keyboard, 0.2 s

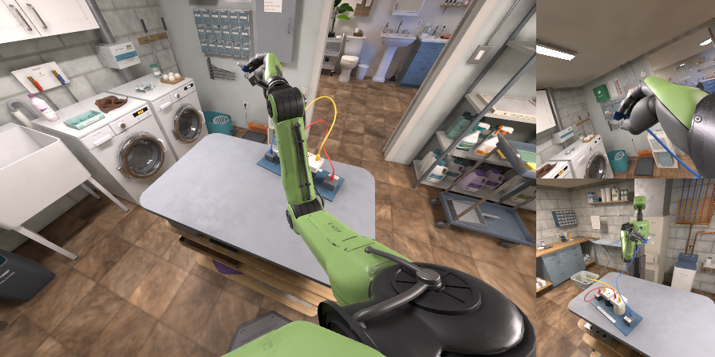R -54 174 595, -68 30 67, 45 -54 71, 9, tips 14 35 124, 25 58 125, 7 60 125, -10 43 55. Base. Head -21 47. Camera 678, 0 73 68, 100 0 0

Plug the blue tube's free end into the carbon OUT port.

> d27 r24 s12 i8 e2 l3 x9 thumb 2 -1 1
